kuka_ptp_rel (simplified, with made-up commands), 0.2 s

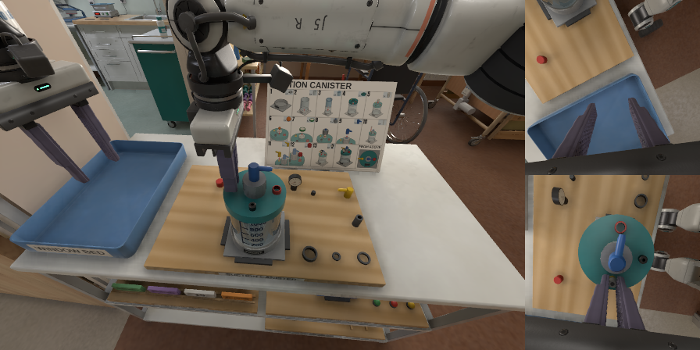R joints 111 -1 -94 79 -69 89 -10, 417 77 218, 1 1 -100, -100 2 -1, 13. L joints 116 64 -95 102 105 -105 -71, 424 341 247, 0 0 -100, -94 35 0, 55. Torso joints 334. Base. Head 3 45. Camera 151 4 506, 71 3 -71, 5 -100 0

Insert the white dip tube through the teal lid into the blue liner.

R: GRIP(39.6)
